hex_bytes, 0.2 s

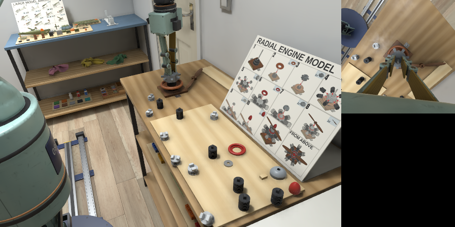R -40 444 1073, -1 100 0, 58 0 82, 24. Camera 1353, -5 53 84, 100 9 0

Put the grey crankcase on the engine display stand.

80080082D800800800DF5
